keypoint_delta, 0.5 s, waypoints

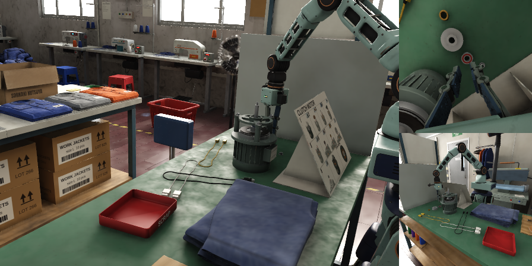R 313 424 1374, 0 100 0, 84 0 55, 23. Base. Camera 520, 1 31 95, 100 -5 0

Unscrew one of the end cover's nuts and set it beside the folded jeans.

R497420486492500524506501476 B500500500
